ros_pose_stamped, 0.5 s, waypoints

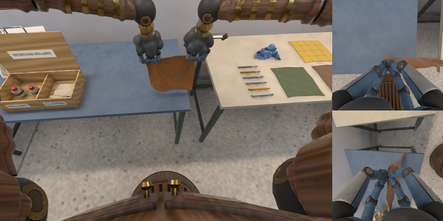R 728 -188 290, 35 0 -94, -66 71 -24, 3, tips 0 -11 176, 12 2 176, 1 11 175, -10 -2 175. L 730 33 291, 34 0 -94, 66 -71 24, 4, tips 0 8 181, 8 -2 183, -4 -15 178, -14 -1 177. Base. Camera 106 -6 793, 51 -3 -86, -7 -100 0
right_pose: {position: {x: 0.7284, y: -0.1884, z: 0.2904}, orientation: {x: -0.373, y: 0.911, z: -0.068, w: 0.162}}
right_gripper: {position: 0.0027}
right_thumb: {thumb_x: 0.0000, thumb_y: -0.0115, thumb_z: 0.1765}
right_index: {index_x: 0.0122, index_y: 0.0018, index_z: 0.1756}
right_middle: {middle_x: 0.0013, middle_y: 0.0109, middle_z: 0.1750}
right_ring: {ring_x: -0.0099, ring_y: -0.0016, ring_z: 0.1754}
left_pose: {position: {x: 0.7298, y: 0.0328, z: 0.2906}, orientation: {x: 0.911, y: 0.373, z: 0.162, w: 0.066}}
left_gripper: {position: 0.0036}
left_thumb: {thumb_x: 0.0000, thumb_y: 0.0082, thumb_z: 0.1808}
left_index: {index_x: 0.0077, index_y: -0.0021, index_z: 0.1828}
left_middle: {middle_x: -0.0042, middle_y: -0.0150, middle_z: 0.1782}
left_ring: {ring_x: -0.0143, ring_y: -0.0008, ring_z: 0.1775}
base: {forward: 0.0000, left: 0.0000, turn_left: 0.000}

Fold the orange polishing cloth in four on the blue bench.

right_pose: {position: {x: 0.7642, y: -0.1915, z: 0.3211}, orientation: {x: -0.374, y: 0.913, z: -0.062, w: 0.149}}
right_gripper: {position: 0.0000}
right_thumb: {thumb_x: 0.0000, thumb_y: 0.0017, thumb_z: 0.1683}
right_index: {index_x: -0.0077, index_y: -0.0001, index_z: 0.1627}
right_middle: {middle_x: 0.0003, middle_y: -0.0069, middle_z: 0.1631}
right_ring: {ring_x: 0.0089, ring_y: -0.0004, ring_z: 0.1631}
left_pose: {position: {x: 0.7656, y: 0.0298, z: 0.3215}, orientation: {x: 0.914, y: 0.373, z: 0.147, w: 0.058}}
left_gripper: {position: 0.0000}
left_thumb: {thumb_x: 0.0000, thumb_y: -0.0144, thumb_z: 0.1660}
left_index: {index_x: -0.0277, index_y: -0.0002, index_z: 0.1604}
left_middle: {middle_x: 0.0000, middle_y: 0.0111, middle_z: 0.1613}
left_ring: {ring_x: 0.0109, ring_y: 0.0000, ring_z: 0.1613}
base: {forward: 0.0002, left: 0.0000, turn_left: 0.000}
